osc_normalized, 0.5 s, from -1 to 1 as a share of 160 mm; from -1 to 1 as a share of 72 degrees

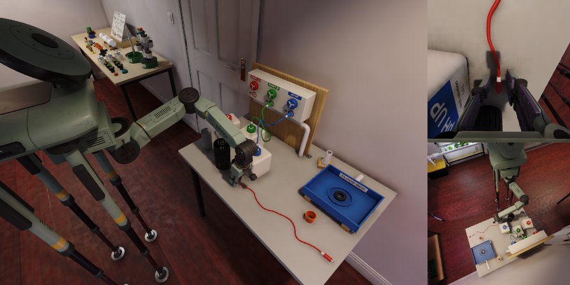R 655 -219 23, -5 20 -98, -97 -25 0, 31. Base. Camera 316 -769 864, 29 68 -67, 89 -45 -7

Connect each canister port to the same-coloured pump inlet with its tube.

[0.000, 0.000, 0.000, 0.000, 0.000, 0.000, 1.00, 0.000, 0.000, 0.000]
